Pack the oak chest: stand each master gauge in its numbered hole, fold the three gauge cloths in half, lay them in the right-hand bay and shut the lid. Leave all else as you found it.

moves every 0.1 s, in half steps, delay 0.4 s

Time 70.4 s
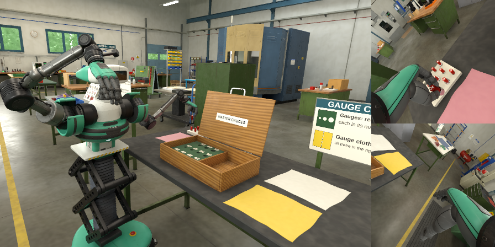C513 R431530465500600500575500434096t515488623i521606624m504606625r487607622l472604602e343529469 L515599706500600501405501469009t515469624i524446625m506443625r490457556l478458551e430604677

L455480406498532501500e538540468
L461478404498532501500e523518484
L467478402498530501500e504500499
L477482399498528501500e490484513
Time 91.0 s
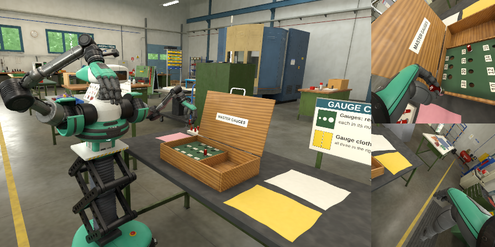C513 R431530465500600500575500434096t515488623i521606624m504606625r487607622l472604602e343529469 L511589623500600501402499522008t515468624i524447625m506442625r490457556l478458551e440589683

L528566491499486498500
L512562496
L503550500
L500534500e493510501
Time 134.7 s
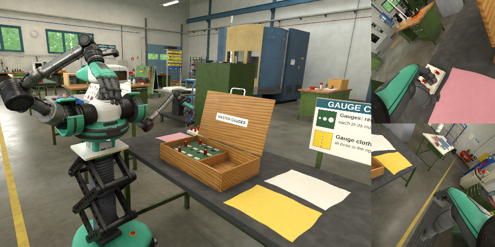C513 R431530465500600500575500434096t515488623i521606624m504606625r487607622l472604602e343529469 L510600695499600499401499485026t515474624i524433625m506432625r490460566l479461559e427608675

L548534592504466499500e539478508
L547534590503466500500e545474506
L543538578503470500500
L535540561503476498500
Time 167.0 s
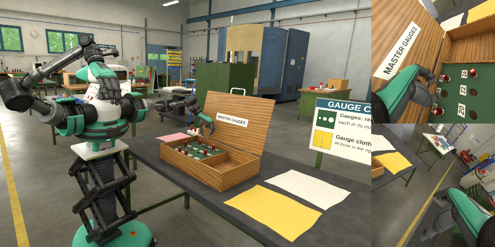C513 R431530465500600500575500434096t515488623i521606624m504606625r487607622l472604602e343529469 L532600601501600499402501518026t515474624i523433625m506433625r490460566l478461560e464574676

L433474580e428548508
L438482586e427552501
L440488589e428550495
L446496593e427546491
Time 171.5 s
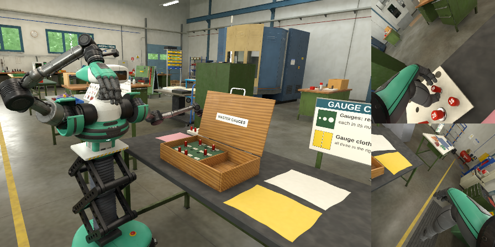C513 R431530465500600500575500434096t515488623i521606624m504606625r487607622l472604602e343529469 L545625712500600500413500450026t515474624i523432625m506433625r490460566l478461560e444597678

Lt500495500i500504500m500504500
hold
Lt500495500i500504500m500504500
Lt500495500i500504500m500504500
Lt500495500i500504500m500504500
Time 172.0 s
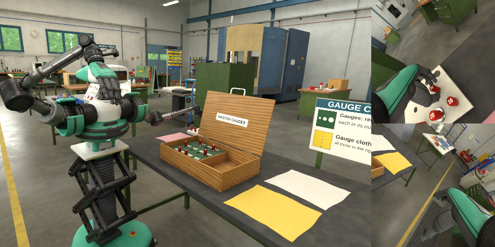C513 R431530465500600500575500434096t515488623i521606624m504606625r487607622l472604602e343529469 L545627712500600500413500450026t515474624i523432625m506433625r490460566l478461560e444598678

Lt500501500i500504500m500504500
Li500504500m501500500
Lt500501499i500505500m500499500
Li500505500
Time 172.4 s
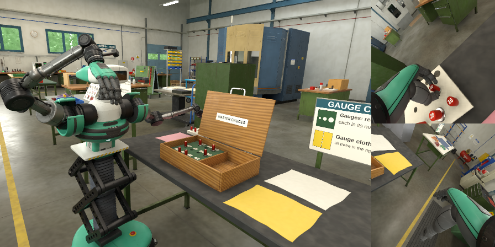C513 R431530465500600500575500434096t515488623i521606624m504606625r487607622l472604602e343529469 L545627712500600500413500450016t515469625i523437625m506438625r490460566l478461560e444598678

Lt500499500i500505500
Lt501494499i500501499m500503499l501500499
Lt501489497i499501498m500504498r500500497l501500497
Lt501491498i499501499
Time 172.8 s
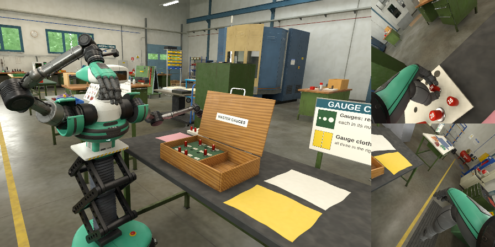C513 R431530465500600500575500434096t515488623i521606624m504606625r487607622l472604602e343529469 L545627712500600500413500450014t515470625i523442625m507439625r490460566l478461560e444598678

Lt500492498i499503499m500505498r500500497l501500497
Lt500492498i499505499m500506498r500500497l501500497
Lt500491497i499505498r500500497
Lt500489497i499505498m500507498r500500497l500500498
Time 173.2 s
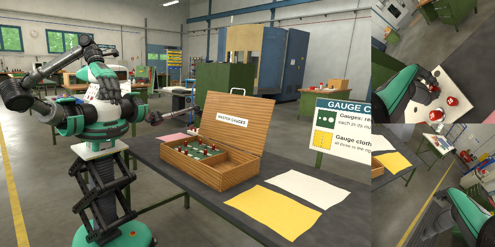C513 R431530465500600500575500434096t515488623i521606624m504606625r487607622l472604602e343529469 L545627712500600500413500451010t515467624i523445625m506439625r490460565l479461559e444598678

L500498500m499507497r500500497l500500498
L500494500t500488496l500500498
L500486500m499508497r500499498l500499498
L500478500
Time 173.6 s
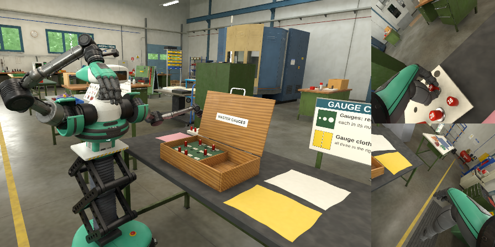C513 R431530465500600500575500434096t515488623i521606624m504606625r487607622l472604602e343529469 L545628712500600500413500451009t515466624i523446625m506439625r490460561l479461555e444598678

L500468500t500488496
L500458500i499505498m500509496r499499499l500499499
L496442495500502500500t500486496m500510496
L489424489500504500500t500486495i499505498m500510495r499499499l500499499
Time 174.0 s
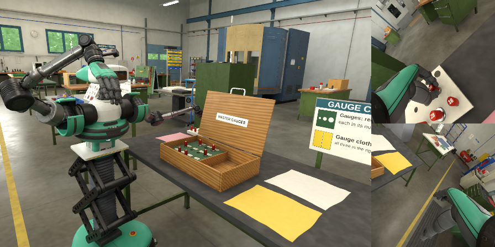C513 R431530465500600500575500434096t515488623i521606624m504606625r487607622l472604602e343529469 L545627712500600500413500450008t515466624i523446624m506440625r491460558l479460553e445598678

L472422474500512500500r500498499e492496503
L452436454500520500500e471514502
L435454439500528500500e457526500
L428466430500532500500e449530499
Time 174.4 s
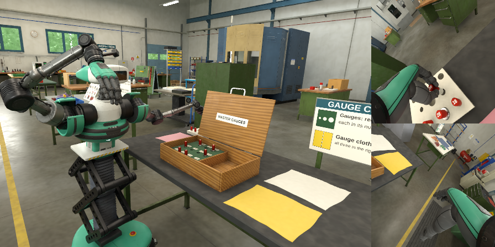C513 R431530465500600500575500434096t515488623i521606624m504606625r487607622l472604602e343529469 L545618712500600500413500451007t515465624i523447624m505439625r490459557l478459551e446595679

L425470427498532501500e451530495
L423472428500532503500e455526494
L426470428498532501500e459522494
L426472428498532501500e464520493
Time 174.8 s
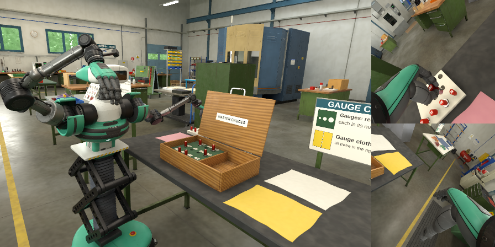C513 R431530465500600500575500434096t515488623i521606624m504606625r487607622l472604602e343529469 L537605703500600500407501462007t515465624i523447624m505440625r490457556l478458551e441596680

L425472427498532501500t499486495m500511495e468518492
L425472427498532501500e473518491
L427470425498534501500e480516490
L428472424498534501500e493518488
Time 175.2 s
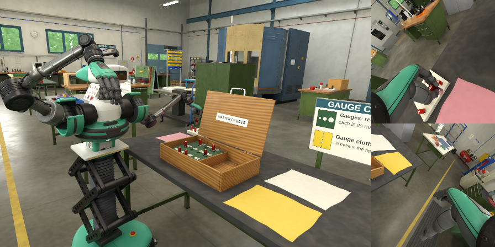C513 R431530465500600500575500434096t515488623i521606624m504606625r487607622l472604602e343529469 L524600690501600501402501481007t515465624i523447624m505440625r490457556l478458551e431602679

L436474418498534501500e505518486
L450478410498532501500e500502497
L469480402498532501500e489476516
L490488396500530503500e486454531
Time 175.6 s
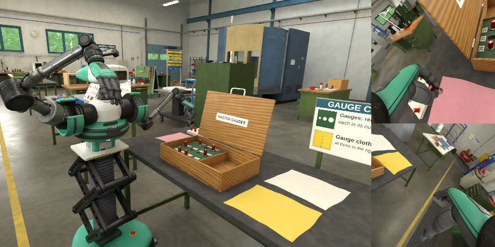C513 R431530465500600500575500434096t515488623i521606624m504606625r487607622l472604602e343529469 L507593674501600501400501506007t515465624i523447624m506440625r490457556l478458551e425606677

L512494395497526502500t498486495i500504499e509456528
L529500397497524502500e540464519
L540506398498520501500e560470512
L543508398497518500500
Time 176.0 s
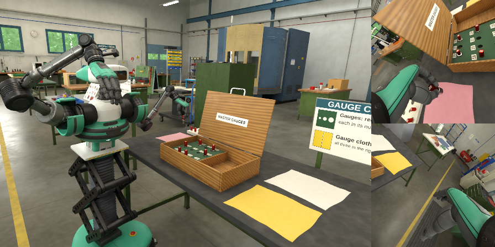C513 R431530465500600500575500434096t515488623i521606624m504606625r487607622l472604602e343529469 L497589659501600501403501525007t515465624i523447624m506440625r490457556l478458551e424606676

L540510398497516500500i499501499
L537512398497516500500e565462502
L531518397499514498500e566464497
L527522398499510498500e565464492
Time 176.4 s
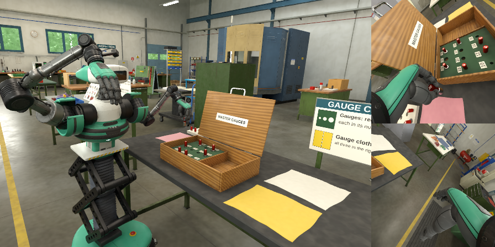C513 R431530465500600500575500434096t515488623i521606624m504606625r487607622l472604602e343529469 L501589636500600501410499543006t515465624i523448624m506439625r490457556l478458551e430598681

L523530399499508498500
L518534402499506498500
L512544417497504500500
L507554441497504500500
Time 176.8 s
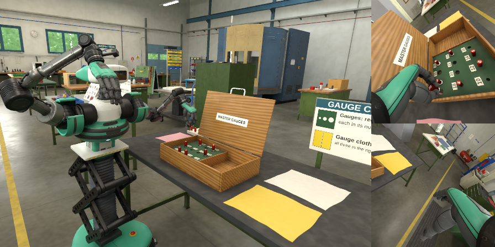C513 R431530465500600500575500434096t515488623i521606624m504606625r487607622l472604602e343529469 L507591618499600501415499552007t514465624i523447624m506439625r490457556l478458551e443590682

L504560466e506496498
L502558486i500502500m500512494e491506505
L500548497e486508505
L500532500e490506503
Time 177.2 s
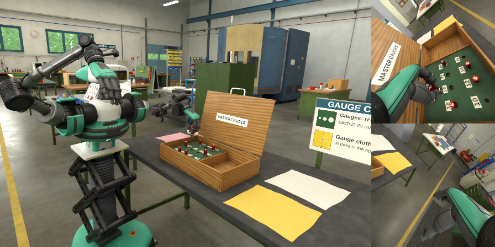C513 R431530465500600500575500434096t515488623i521606624m504606625r487607622l472604602e343529469 L512598596499600501418499557007t514465623i523447624m506439625r490457556l478458551e455581680

L500518500
L500506500
hold
hold
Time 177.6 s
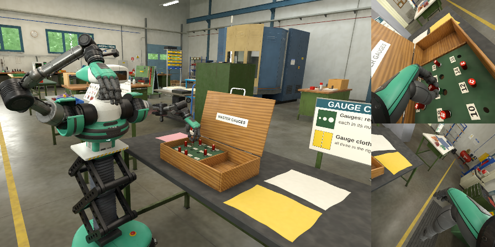C513 R431530465500600500575500434096t515488623i521606624m504606625r487607622l472604602e343529469 L512610592500600500419500558007t514465624i523448624m506439625r490457556l478458551e455581680

hold
hold
hold
hold
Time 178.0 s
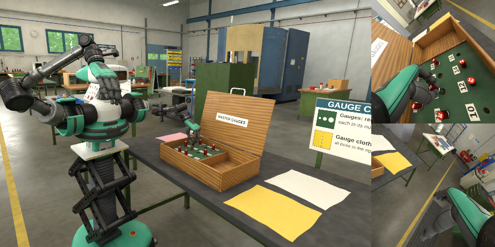C513 R431530465500600500575500434096t515488623i521606624m504606625r487607622l472604602e343529469 L512612592500600500419500558007t514465624i523448624m506439625r490457556l478458551e454581680

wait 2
L497504500499500493500
L492506499496500488500
L490508497497500490500i500501500m500513494
L492508499
L496506498499500498500
L500502500
hold
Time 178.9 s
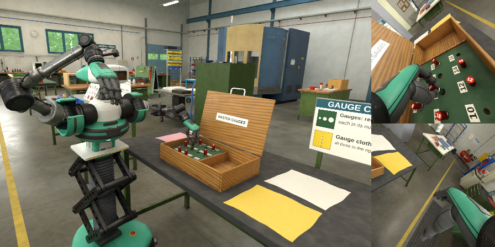C513 R431530465500600500575500434096t515488623i521606624m504606625r487607622l472604602e343529469 L512613591505600498419505558007t514465624i523448624m506439625r490457556l478458551e452582681

hold
L498500501
hold
L498504501
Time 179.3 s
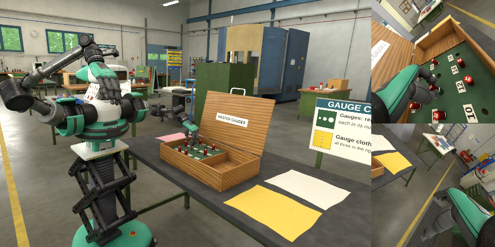C513 R431530465500600500575500434096t515488623i521606624m504606625r487607622l472604602e343529469 L511614591506600498419506558007t514465624i524448625m507439625r490457556l478458551e450583682

L498506501
L497508500t500486496i499500500m498514493
L499506498
hold
hold
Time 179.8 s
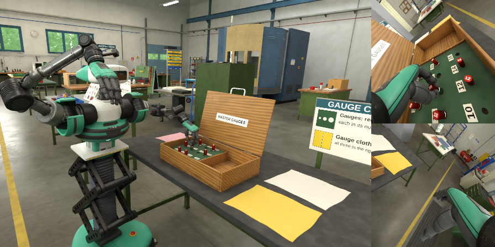C513 R431530465500600500575500434096t515488623i521606624m504606625r487607622l472604602e343529469 L511615591506600498419506558007t514465624i524448625m507439625r490457556l478458551e450583682

hold
L500506500
L500512500
L498514501
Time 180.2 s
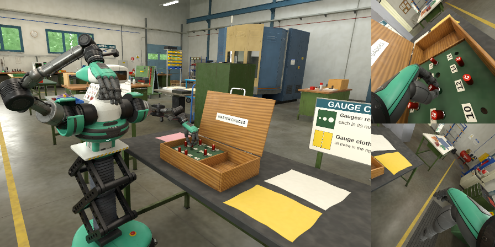C513 R431530465500600500575500434096t515488623i521606624m504606625r487607622l472604602e343529469 L511616591506600498419506558007t515465624i523447625m505440625r490457556l478458551e450583682

L498512501
L500508500
Lt498486495i500502499
hold
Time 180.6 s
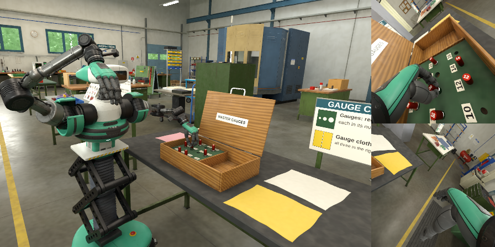C513 R431530465500600500575500434096t515488623i521606624m504606625r487607622l472604602e343529469 L511617591506600498419506558007t515465624i523447625m505440625r490457556l478458551e450583682

hold
Lt499493498i500501500m501507497
Lt500501500i499500500m500501500
Li500499500m500499500
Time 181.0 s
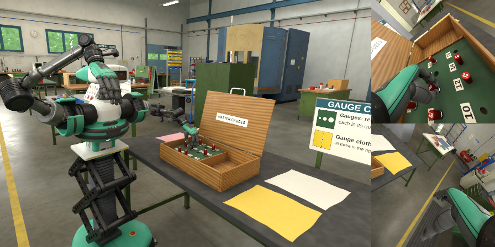C513 R431530465500600500575500434096t515488623i521606624m504606625r487607622l472604602e343529469 L511619591506600498419506558006t515465624i523447625m505440625r490457556l478458551e449583682

Lt500501500i500498500m499499500
Lt500502500i500497500m500498500
Lt500503500i500496500m500498500
Lt500507500i500488501m501492500r500501504l500501503
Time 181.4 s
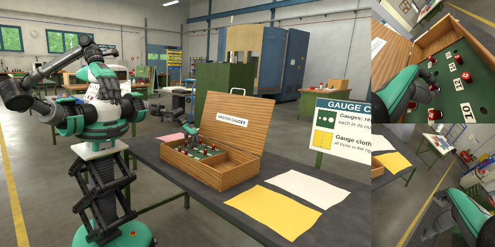C513 R431530465500600500575500434096t515488623i521606624m504606625r487607622l472604602e343529469 L511619591506600498419506558008t515466624i523447625m505439625r490457556l478458551e449583682

Lt500505500m501494500
Li500492500m501497500r500503504l501502506
Lm501502500r500501505
Lr500501505l500500503
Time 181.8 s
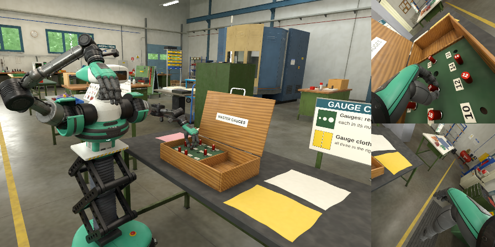C513 R431530465500600500575500434096t515488623i521606624m504606625r487607622l472604602e343529469 L511619591506600498419506558013t515468624i523444625m505436625r490457556l478458551e449583682

Lm500501500r500500504l500500502
Ll500500502
hold
Lr500500501
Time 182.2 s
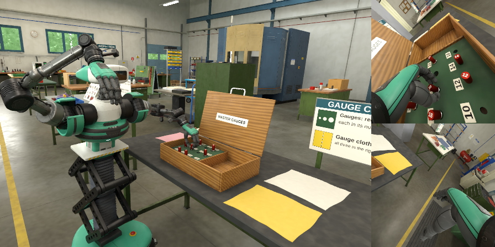C513 R431530465500600500575500434096t515488623i521606624m504606625r487607622l472604602e343529469 L511619591506600498419506558026t515473624i523433625m506431625r490460562l479461557e449583682

L500494500
L500484500
L500468503e503504498
L499448506e506506495
L497434522501498502500e497508500
L497428551501494504500e481516502
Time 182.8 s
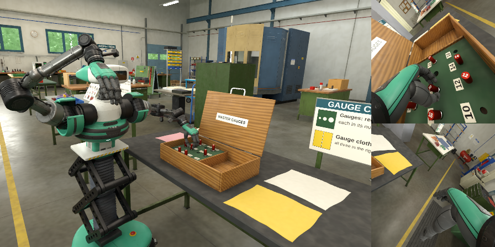C513 R431530465500600500575500434096t515488623i521606624m504606625r487607622l472604602e343529469 L511619591506600498419506558026t515473624i523433625m506433625r490460566l478461559e449583682

L495432575502492506500e466524506
L494436586502492506500e464524505
L490440591502490506500e464524503
L487446597502488506500e463526501
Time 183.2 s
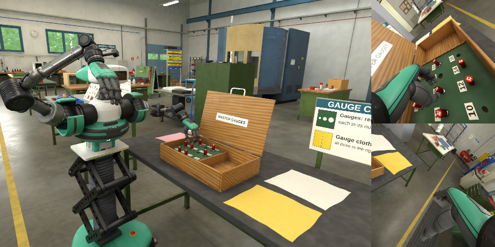C513 R431530465500600500575500434096t515488623i521606624m504606625r487607622l472604602e343529469 L511612592506600498419506558026t515473624i523433625m506433625r490460566l478461559e450584682

L482456600501488504500e457526500
L477468604502486503500e452528500
L474478606502482503500e446528499
L472484608501480502500e445526495
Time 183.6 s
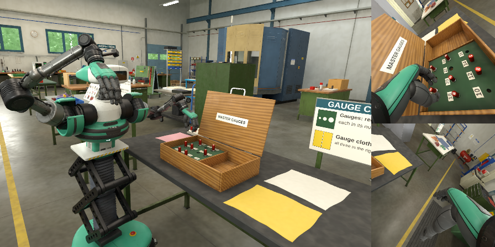C513 R431530465500600500575500434096t515488623i521606624m504606625r487607622l472604602e343529469 L509596609503600499415503552026t515473624i523433625m506433625r490460566l478461559e442589683

L475492608501478502500e445524495
L484498609501476502500e452518494
L498504611501474502500e461510495
L512508610501470502500e473502498
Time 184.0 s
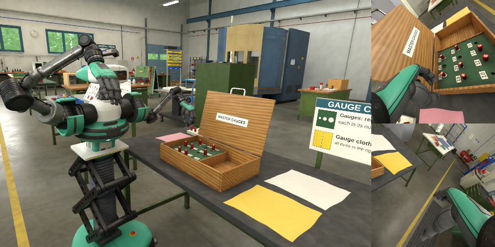C513 R431530465500600500575500434096t515488623i521606624m504606625r487607622l472604602e343529469 L505590627501600499411501545026t515473624i523433625m506433625r490460566l478461559e433595682

L525512607501468502500e486496501
L537516603501466502500e494492505
L546518598502464499500e502488506
L548522597502464499500e506490505
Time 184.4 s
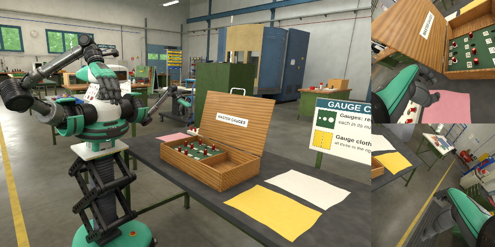C513 R431530465500600500575500434096t515488623i521606624m504606625r487607622l472604602e343529469 L501588652500600499404501528026t515473624i523433625m506433625r490460566l478461559e423599681

L543526598502464499500e506490505
L536530599502464499500e505492504
L527536600503464500500e502494503
L520540601503466500500e501496502
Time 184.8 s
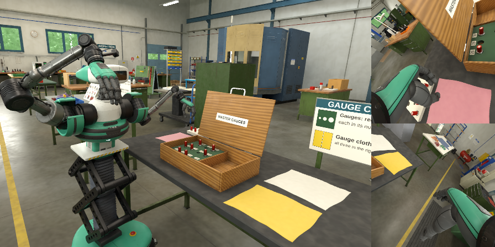C513 R431530465500600500575500434096t515488623i521606624m504606625r487607622l472604602e343529469 L508591673500600499400500506026t515473624i523433625m506433625r490460566l478461559e421598681

L510544601502466499500e497500500
L503546602502466499500e496504498
L497548601502468499500
L496550599502468499500
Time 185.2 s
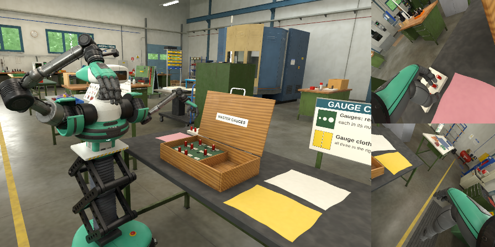C513 R431530465500600500575500434096t515488623i521606624m504606625r487607622l472604602e343529469 L515597693500600499402500481026t515473624i523433625m506433625r490460566l478461559e422596682

L496550592503470500500
L497554578503476500500
L499548554503484500500
L500538526502490499500
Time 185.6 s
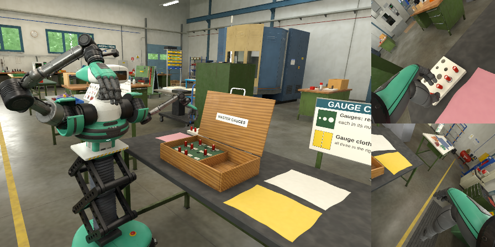C513 R431530465500600500575500434096t515488623i521606624m504606625r487607622l472604602e343529469 L516606714500600499409499459026t515473624i523433625m506433625r490460566l478461559e422596682

L502522506
L500510500
hold
hold
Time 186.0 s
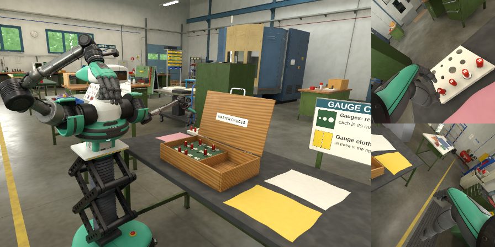C513 R431530465500600500575500434096t515488623i521606624m504606625r487607622l472604602e343529469 L515616729499600499417499444026t515473624i523433625m506433625r490460566l478461559e423596682

hold
hold
hold
hold
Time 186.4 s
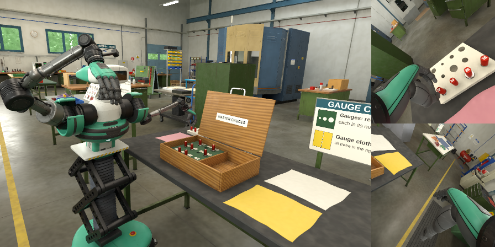C513 R431530465500600500575500434096t515488623i521606624m504606625r487607622l472604602e343529469 L515619730500600500418500443026t515473624i523433625m506433625r490460566l478461559e423597682

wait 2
L500508497
L501518494
L501530494e498516491
L500532497e497518490
L499530498
L497522500
L500510500
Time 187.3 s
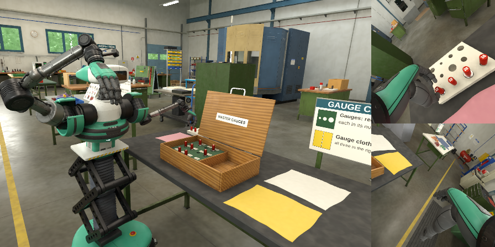C513 R431530465500600500575500434096t515488623i521606624m504606625r487607622l472604602e343529469 L515622730500600500418500443026t515473624i523433625m506433625r490460566l478461559e422598681

hold
hold
hold
Lt500496500i500504500m500505500
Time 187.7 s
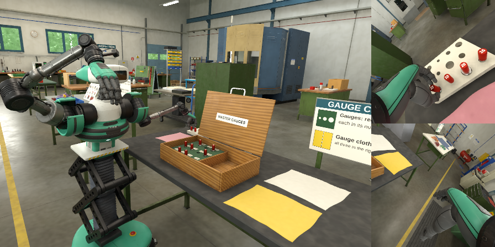C513 R431530465500600500575500434096t515488623i521606624m504606625r487607622l472604602e343529469 L515627729500600500418500443026t515473624i523433625m506433625r490460566l478461559e422600680

hold
Lt500496500i500504500m500505500
Lt500496500i500504500m500505500
Lt500496500i500504500m500505500
Lt500501500i500504500m500506500
Li500504500m500501499
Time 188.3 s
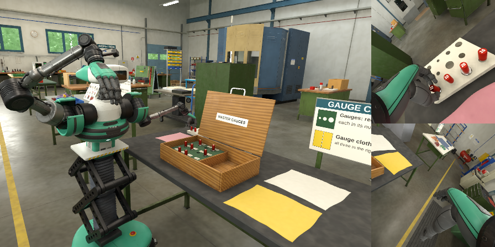C513 R431530465500600500575500434096t515488623i521606624m504606625r487607622l472604602e343529469 L515627729500600500418500443021t515472624i523435625m506435626r490460566l478461559e422601680

Li500504500m500500499
Li500504500
Li500504500
Li500505500
